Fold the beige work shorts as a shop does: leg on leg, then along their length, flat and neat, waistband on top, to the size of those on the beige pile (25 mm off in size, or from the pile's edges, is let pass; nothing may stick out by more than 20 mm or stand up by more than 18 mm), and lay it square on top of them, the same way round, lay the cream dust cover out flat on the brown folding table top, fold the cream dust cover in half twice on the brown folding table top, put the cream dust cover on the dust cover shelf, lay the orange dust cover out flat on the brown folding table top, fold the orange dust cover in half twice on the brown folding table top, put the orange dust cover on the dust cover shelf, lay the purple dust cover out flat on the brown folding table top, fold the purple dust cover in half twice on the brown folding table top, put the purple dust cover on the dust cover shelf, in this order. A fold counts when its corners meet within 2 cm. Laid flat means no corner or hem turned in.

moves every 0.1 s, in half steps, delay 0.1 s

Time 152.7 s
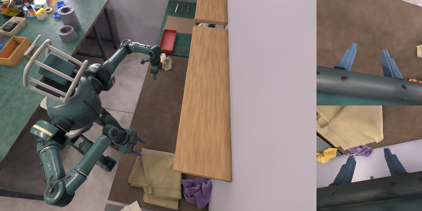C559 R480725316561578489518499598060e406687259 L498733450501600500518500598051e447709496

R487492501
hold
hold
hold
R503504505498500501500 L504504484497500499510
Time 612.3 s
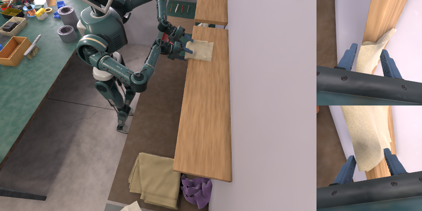C559 R552694458590542504543410492060e478671385 L557695486585543470543410493041e502655576

R498496501e501492502 L498496501
R497496502e501496502
R497498502503500501467e501500502 L498498501
R498496501e500498500 L498496501
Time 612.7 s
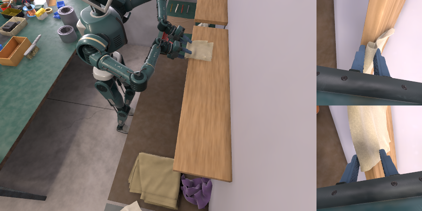C559 R551694459590542505543410491034e478670385 L556694487585543470543410493018e502654576

R497494499500500500500 L500496500
R497494499 L500494500
hold
R500500500500500500497
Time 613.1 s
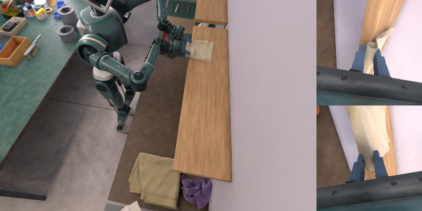C559 R551693459590542505543410491019e478669384 L556693487585543470543410493018e502654576

hold
hold
R502498499500500500496 L500500500502500499496
L500498500
R502498499500500500506 L500496500500500500496
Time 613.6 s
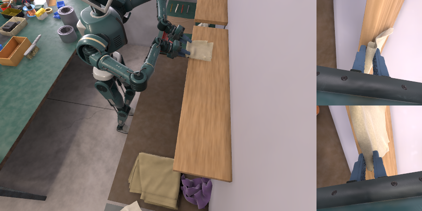C559 R551693459590542505543410491016e478669384 L556693487585543471543410492016e502654576

R502496499
L500498500500500500496
R500496500 L502496499
hold
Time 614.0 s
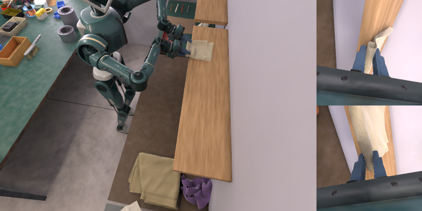C559 R551692459590542505543410491016e478669384 L556692487585543470543410492016e502653576

R501498502 L500498500
R503498501 L500498500
L500496500
R502498499
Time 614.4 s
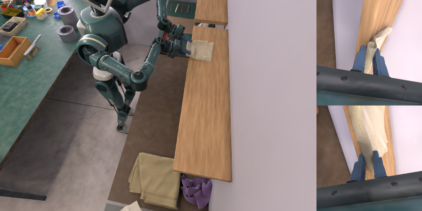C559 R551691459590542505543410491016e478669385 L556692487585543470543410492016e502653576

R502498499 L500498500501500502500
hold
hold
hold
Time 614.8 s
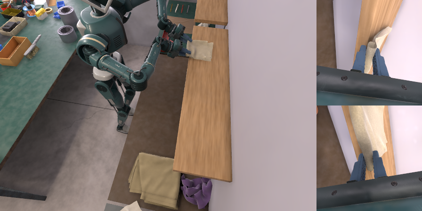C559 R552691459590542505543410491016e478668385 L557691487585544471544410492016e502653576

R498496501 L499496498
R498490501501502502500 L497490499
R496484500 L496484500501500502500
R494482501499500503500 L496482500
R494480501499500503500 L496480500499500503500
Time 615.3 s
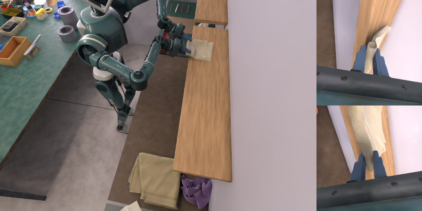C559 R551689459590543504543410491016e478667385 L556689487585545471544411491016e501651576

R496480500 L496480500
R497482502501500502500 L496482500501500502500
R496484500502500503500 L496484500501500502500
R496488500 L497488499
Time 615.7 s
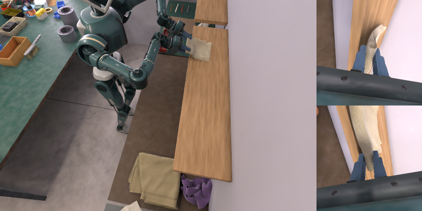C559 R550685459589545504545411491016e478664385 L555685487584546471546411491016e501649577

R497492499 L498492501
L500496500
R500498500
hold
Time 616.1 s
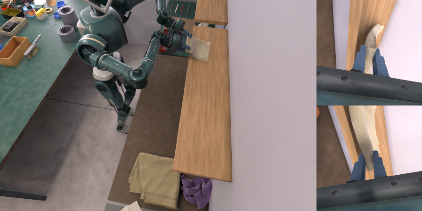C559 R549683459589546504546412490016e478664385 L555683487584546471546412491016e500648577

hold
R504492500499500503500 L503490501501500502500
R506480499 L506480499500500504500
R511468498500500504500 L511466498500500504500
R512460497500500504500 L512458497500500504500e493470495
